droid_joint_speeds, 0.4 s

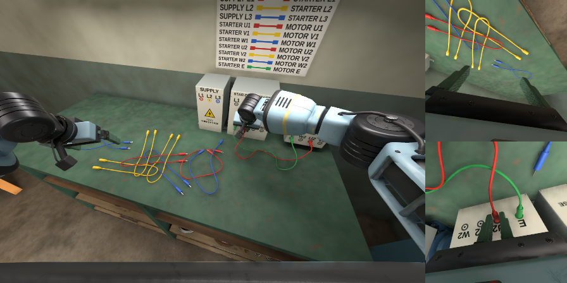R joints 109 19 -101 65 64 -66 72, 704 -158 895, 47 -13 -87, 28 96 1, 15. L joints 78 71 -46 123 60 -88 57, 498 380 1008, 49 10 -86, -21 98 0, 110. Torso joints 436. Base. Head 0 46. Camera 178 0 1348, 70 0 -72, 0 -100 0

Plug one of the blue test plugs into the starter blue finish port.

[0.10, 0.05, 0.03, 0.29, -0.03, -0.23, 0.28, 0.76, 0.00, 0.00, 0.00, 0.00, 0.00, 0.00, 0.00, 0.00, 0.000, 0.000, 0.000, 0.000, 0.00, 0.00]
